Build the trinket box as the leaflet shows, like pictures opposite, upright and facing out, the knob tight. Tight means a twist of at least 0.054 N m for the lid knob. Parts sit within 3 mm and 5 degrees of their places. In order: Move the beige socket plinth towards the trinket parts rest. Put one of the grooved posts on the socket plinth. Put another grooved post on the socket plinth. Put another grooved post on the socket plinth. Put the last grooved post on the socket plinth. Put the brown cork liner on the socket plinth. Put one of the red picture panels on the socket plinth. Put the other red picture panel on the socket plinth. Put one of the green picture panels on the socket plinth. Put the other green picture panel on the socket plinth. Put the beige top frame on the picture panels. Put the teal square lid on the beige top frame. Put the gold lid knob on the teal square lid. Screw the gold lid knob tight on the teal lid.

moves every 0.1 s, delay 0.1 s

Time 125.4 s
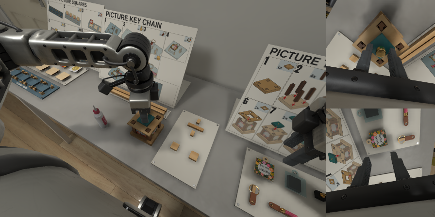C550 R575586285499600500452500413040e623545233 L487597320500600500485500599031e415539320 E525550

L500500500500444500500e500499500
L500500500500444500500
L500500500500444500500
L500500500499444500500
L500500500500444500500
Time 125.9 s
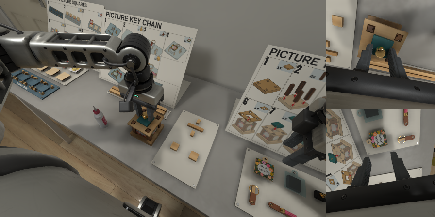C550 R575586285499600500452500413040e623545233 L487597320500600500403500525031e415541319 E525550

L500500500500444500500e500501500
L500500500500444500500
L500500500500444500500
L500500500499444500500
L500500500499444500500e501501500
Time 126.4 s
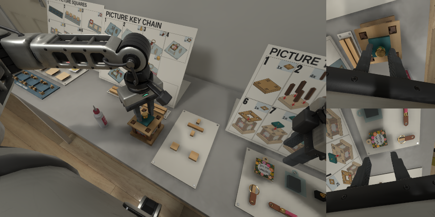C550 R575586285499600500452500413040e623545233 L487597320500600501423501436031e415542319 E525550

L500500500500457501500
L500500500500479500500
hold
L500500500500500500500
hold
